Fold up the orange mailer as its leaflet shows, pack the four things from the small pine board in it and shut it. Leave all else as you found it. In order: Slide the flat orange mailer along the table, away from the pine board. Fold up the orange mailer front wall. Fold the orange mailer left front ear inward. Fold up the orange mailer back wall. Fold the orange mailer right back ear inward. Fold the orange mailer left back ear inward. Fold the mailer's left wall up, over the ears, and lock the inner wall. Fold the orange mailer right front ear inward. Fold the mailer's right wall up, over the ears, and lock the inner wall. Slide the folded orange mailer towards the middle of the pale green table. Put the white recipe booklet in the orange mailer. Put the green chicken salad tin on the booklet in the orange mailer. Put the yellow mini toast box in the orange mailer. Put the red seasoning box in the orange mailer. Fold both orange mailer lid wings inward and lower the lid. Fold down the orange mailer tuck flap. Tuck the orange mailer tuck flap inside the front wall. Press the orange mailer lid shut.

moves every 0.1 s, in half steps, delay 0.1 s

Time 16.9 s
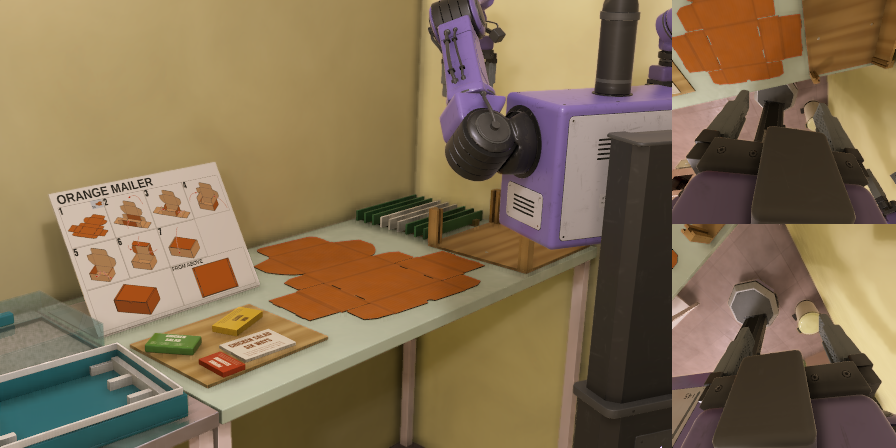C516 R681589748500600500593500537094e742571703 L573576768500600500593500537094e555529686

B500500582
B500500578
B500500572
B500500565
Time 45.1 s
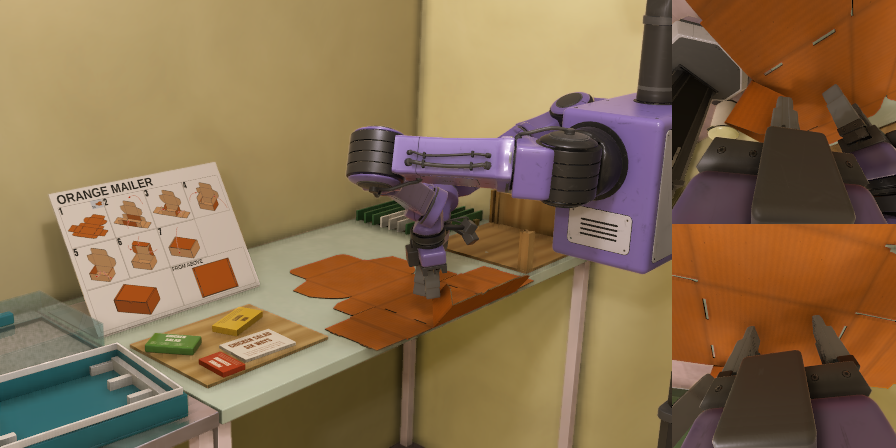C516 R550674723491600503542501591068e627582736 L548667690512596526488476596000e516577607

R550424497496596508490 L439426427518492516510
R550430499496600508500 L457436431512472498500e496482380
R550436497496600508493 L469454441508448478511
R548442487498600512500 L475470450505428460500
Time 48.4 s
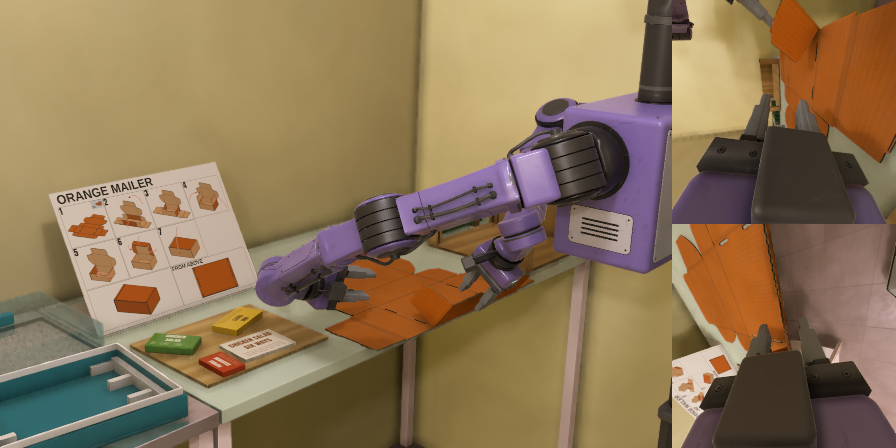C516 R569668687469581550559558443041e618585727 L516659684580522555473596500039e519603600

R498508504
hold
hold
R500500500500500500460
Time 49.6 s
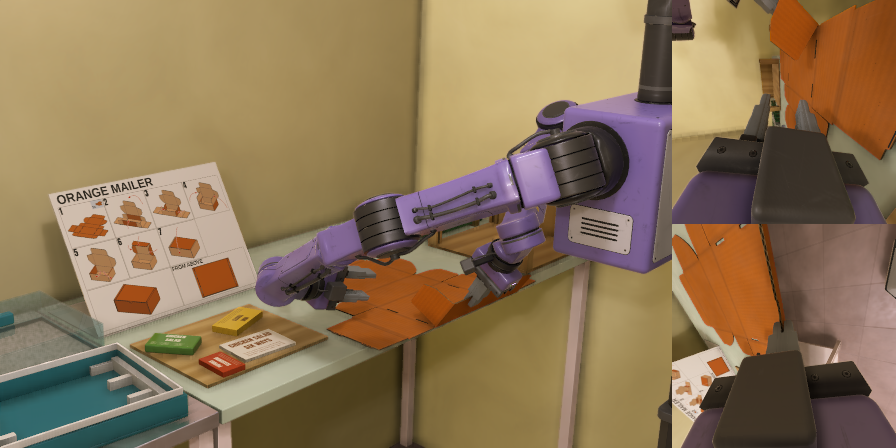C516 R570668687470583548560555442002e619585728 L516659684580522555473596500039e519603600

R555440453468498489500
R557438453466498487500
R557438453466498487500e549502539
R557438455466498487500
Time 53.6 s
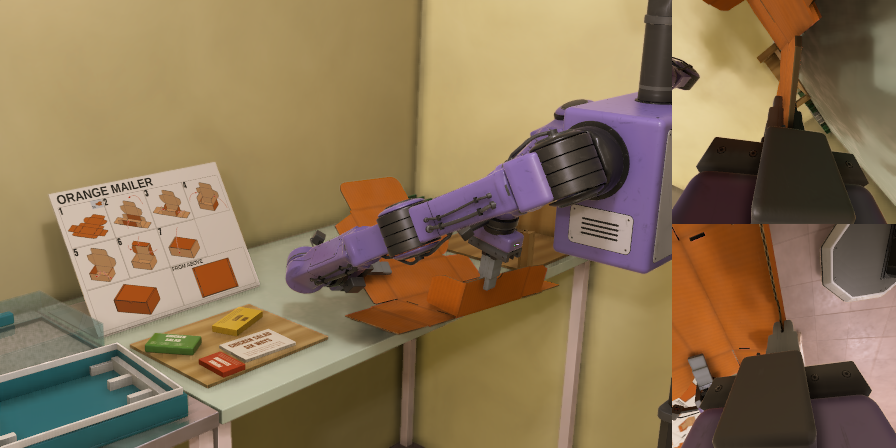C516 R575660682491598518568519429002e629586737 L527662712576521562443567548007e530610620

R470522523504496498500 L492498506543504535500
R472520521506496498500e490512490 L494498504543504535500
R472520519e490512490 L496500502543502535500
R474518519506496498500 L498502500541502535500
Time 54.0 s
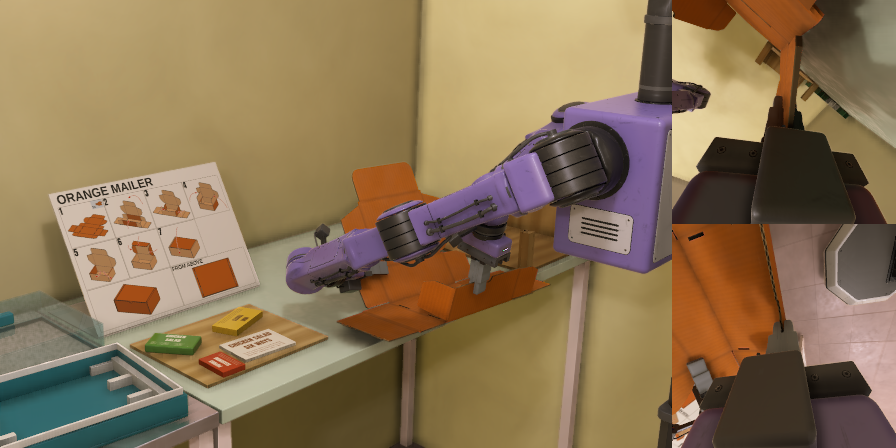C516 R571663686493598520569519430002e628587736 L525661713573520565434544561007e530611618

R476518518 L500504498541502535500
R476516516504496498500 L502504496537502533500
R478516516504496498500 L504504496535502531500
R480514512 L506506494533502529500
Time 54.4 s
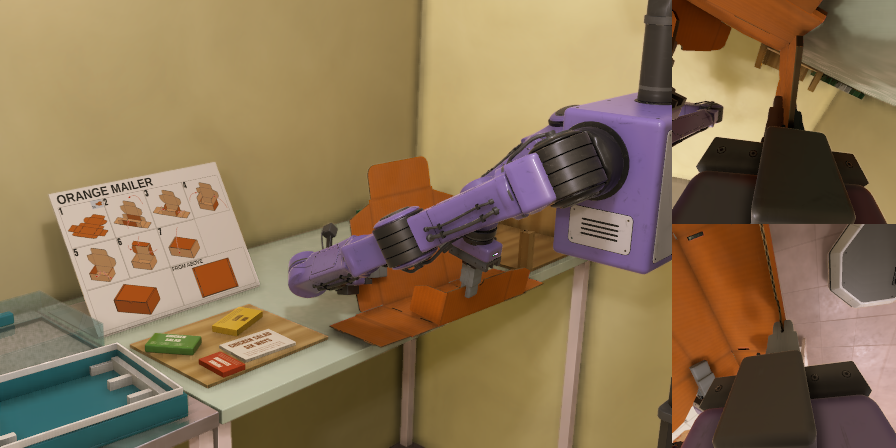C516 R567666689495597522569520430002e626588735 L525662713570519569429520567007e528612614

R484512512504494500500 L508506492531502527500
R488508508504496500500 L508504494522502522500
hold
L504504498
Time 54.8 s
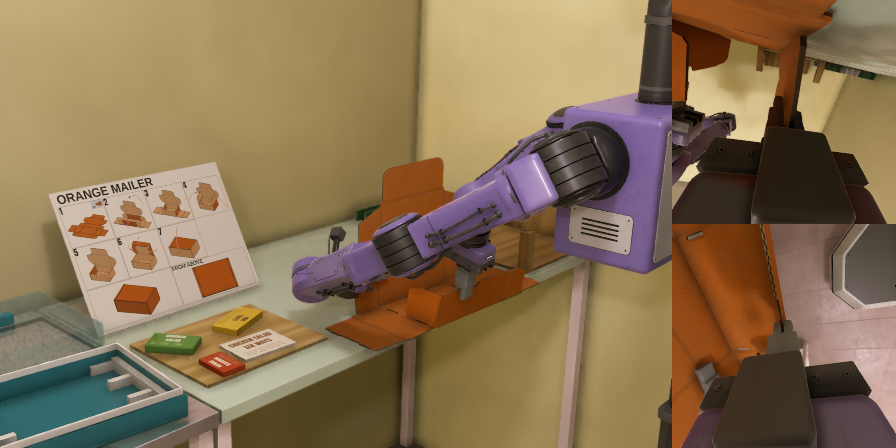C516 R565667690496597524569520430002e625589733 L526662712568516571428500569006e528614610

L502504500
hold
hold
R498504502502494500533
hold
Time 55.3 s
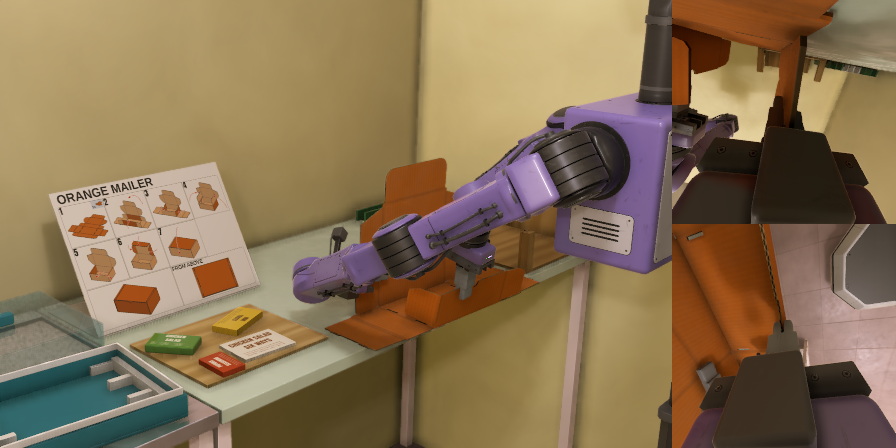C516 R565667690496597524569520430002e625589733 L526662711568516572428498569006e528614609

hold
R500500500500498500500
R504476500498498502497
R512434502496498506500
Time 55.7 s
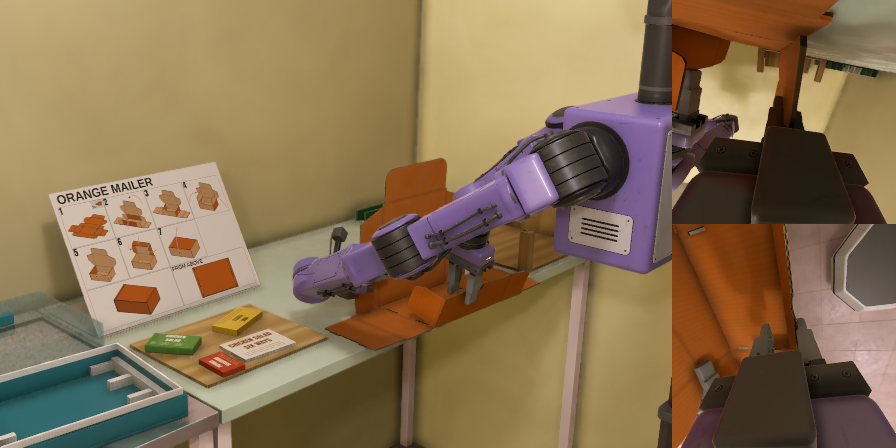C516 R565668691495597525571521432035e624589733 L526662712568516571428499569006e528614609

R526412523490494512490
R543418563484490522500
R558442603477486530492
R569460627473482537500e728504587
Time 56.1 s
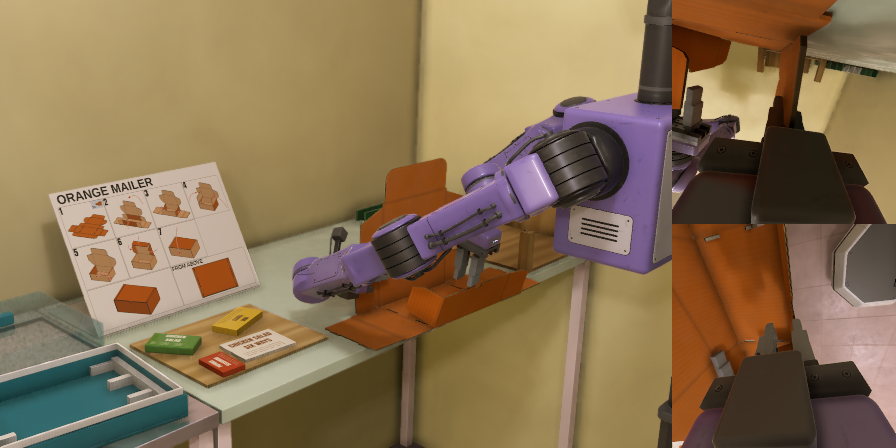C516 R567658693490597521571522433024e631584739 L526662711568516571428499569006e528614609

R573468639471482539493e749514561
R575472639473480539500
R573474643473480539491
R569476643473478541500
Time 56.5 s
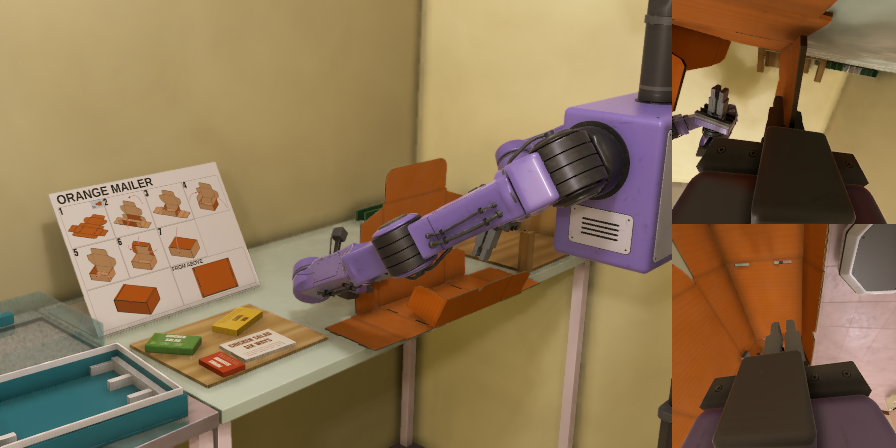C516 R577652712470595504573526436008e666584750 L526662712568517571428499569006e528614609

R555484645471472541500
R531496643473460541500
R507508642475448541500
R487516638479440540500
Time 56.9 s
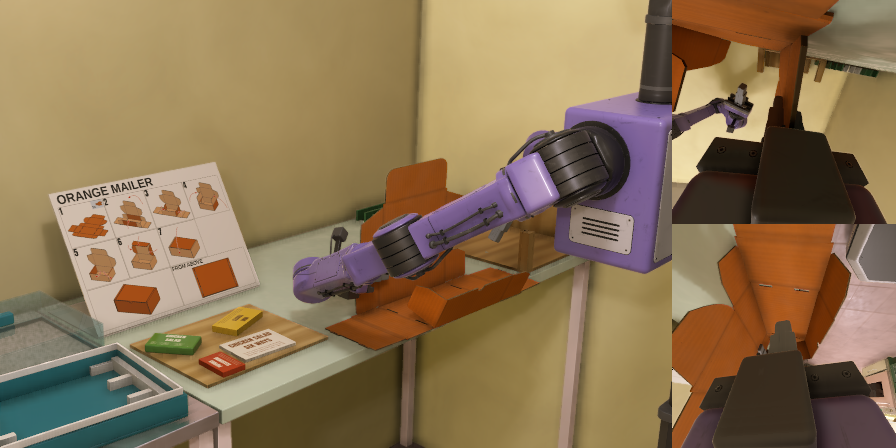C516 R587650733453587485576531443000e694583747 L526662711568517571428498569006e528614609

R473522635481440540500
R461530631483442538500
R440542623485454532500
R420560612490470522500
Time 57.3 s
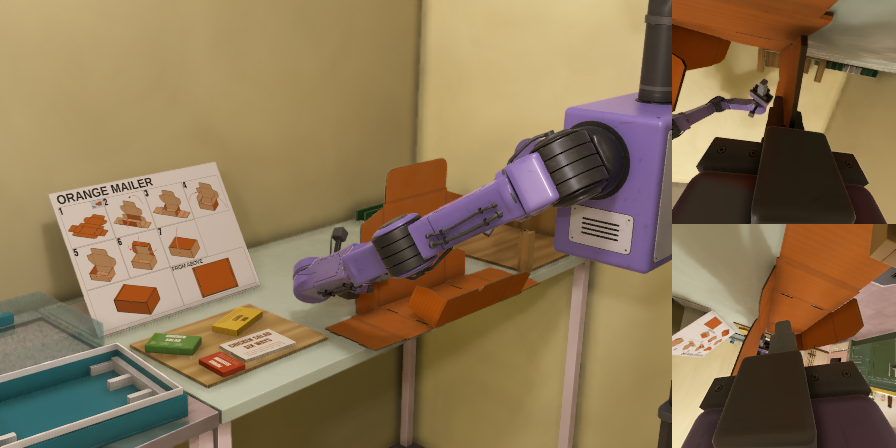C516 R585653751446576463583539461000e689587748 L526662711568517571428499569006e528614609

R403574570
R398584508
R425572461506500502500
R477546440516504498500
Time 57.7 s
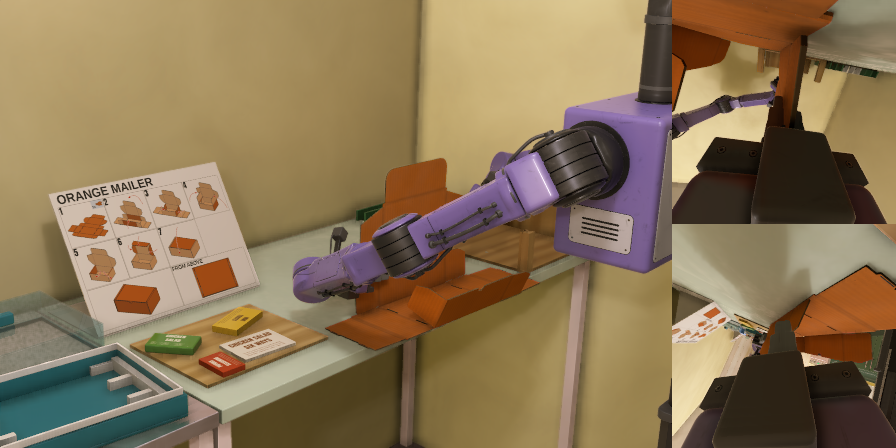C516 R574661766445567450584547472000e665596748 L526662712568517571428499569006e528614609

R519520446530508499500
R535502457544512505500
R533496467554516509500e610466506
R521492472560520511500e592464502
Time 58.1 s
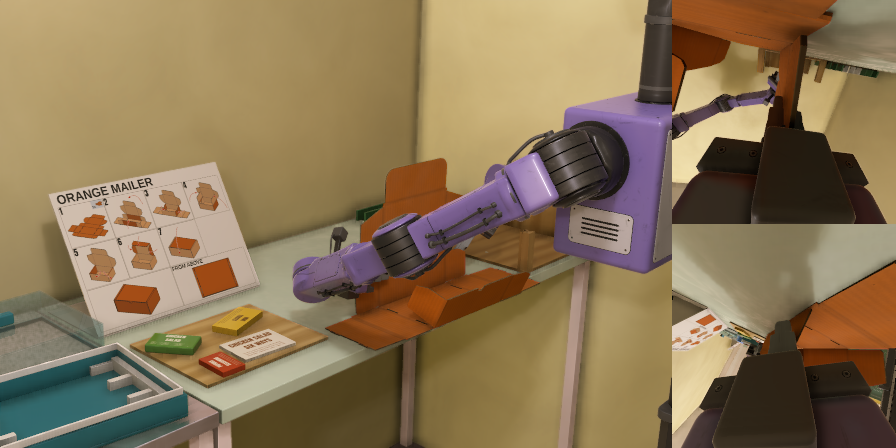C516 R570669759444572459583550475000e671596748 L526662712568517571428499569006e528614610

R515492474558524509500
R509492470550528507500
R505494466540534505500
R503496460526542499500
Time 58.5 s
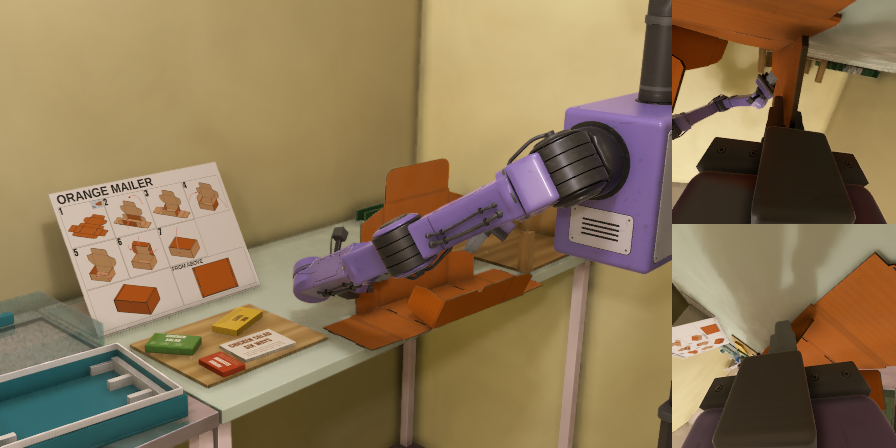C516 R574668755439579489579559483000e683591748 L526662711569517571428499570006e528614610

R499496456514552494500
R495498454502560490500
R489500454492564484500
R483502452488560480500
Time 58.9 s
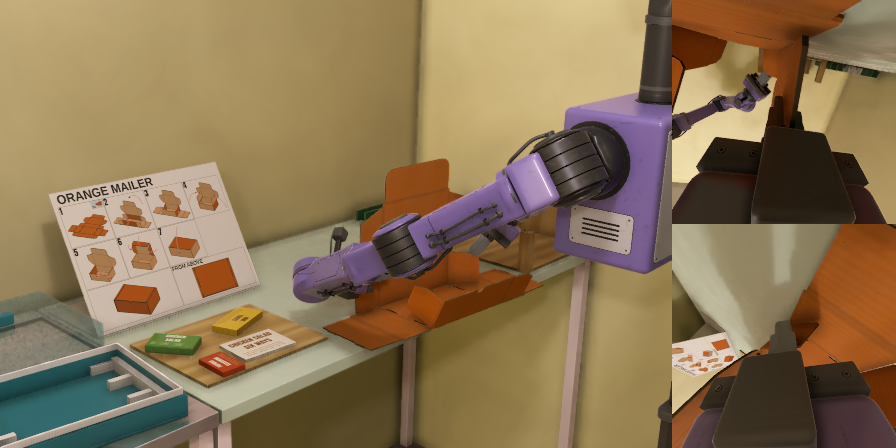C516 R575668748441580511575560472000e684590748 L526662711568517571428499570006e528614609

R477502448485550474500e420516504
R469502441495522470500e410510502
R459502439507492470500
R441504447514470480500
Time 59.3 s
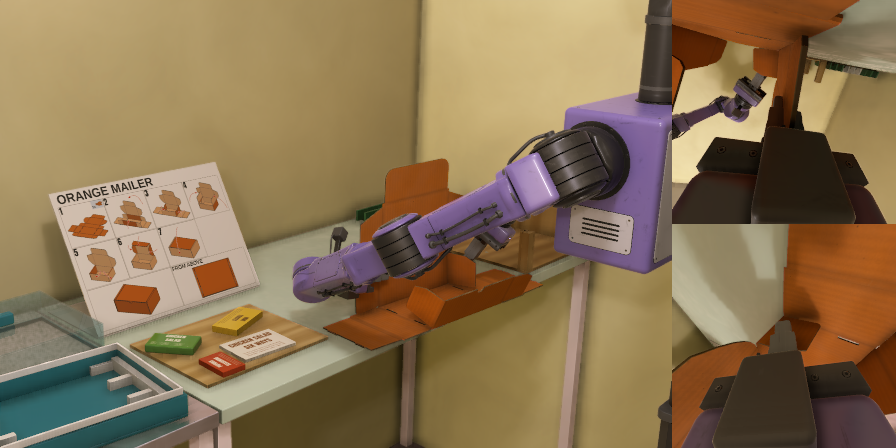C516 R572668741454587521571549449000e674593749 L526662711568517571428499569006e528614609

R427508459516460490500
R430508479514464500500
R442506493510470504500
R456506505508476506500
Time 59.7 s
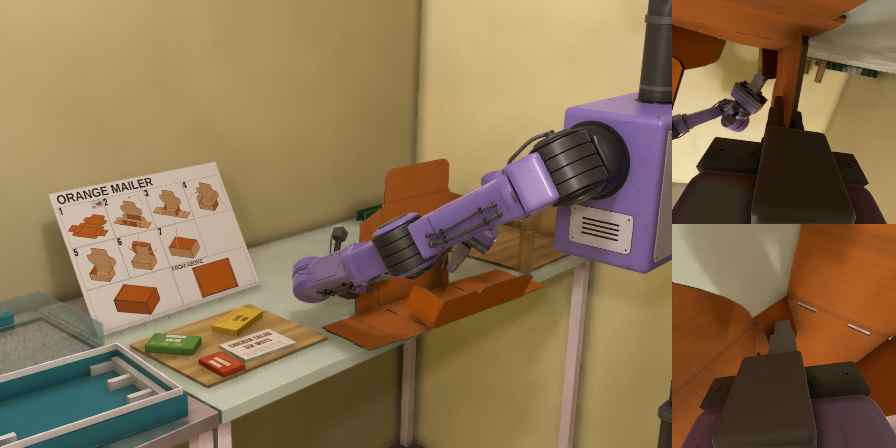C516 R563669734458589520581546465000e661593748 L526662711568517571428499570006e528614610

R466506509506480506500
R476504508
R492500504500494502500
R526488495496510496500
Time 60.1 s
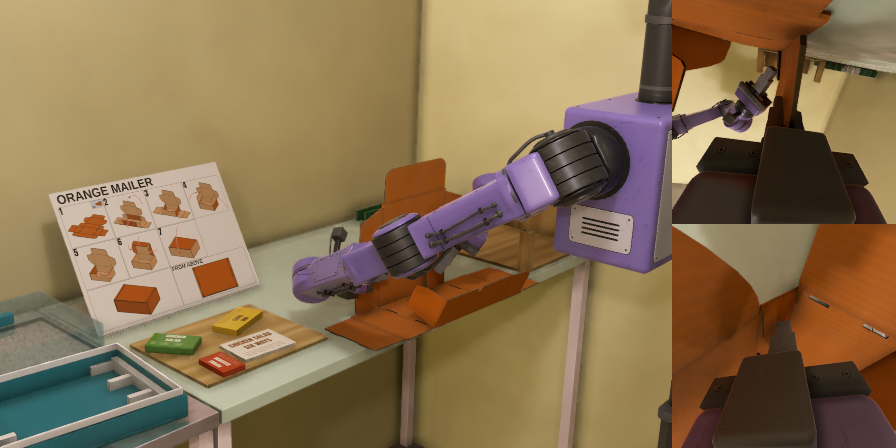C516 R557670735454587519583549475000e658593748 L526662711568517571428499569007e528614609

R562474489492522494500
R590460492e574476515
R600454502498508496500e594470514
R582456512504480486500e574466511
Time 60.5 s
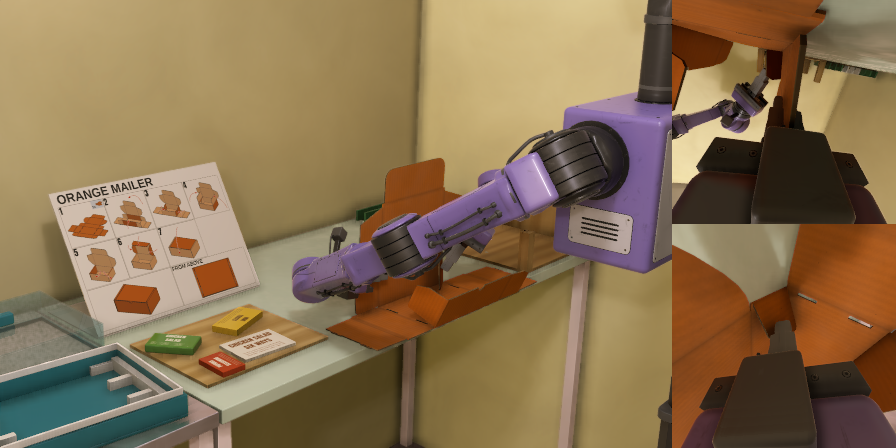C516 R563667734457588519583547470000e662591749 L526662711568517571428499569007e528614609

R556460517508454476500
R532466519511434466500
R518470518513422460510
R512474514513418460509
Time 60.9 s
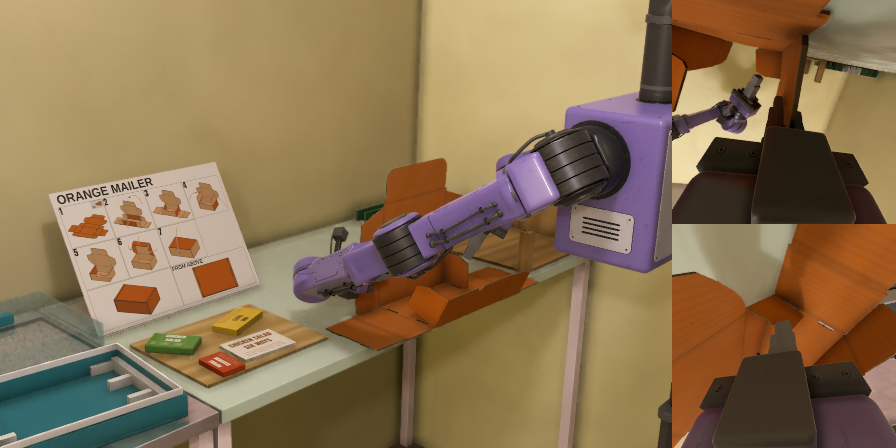C516 R573661736462591515590540484000e671586750 L526662711568517571428498569006e528614610

R506480510513416460514
R498488506515416462500
R490496500515414464527e436470495
R484502494517414466500e430476491
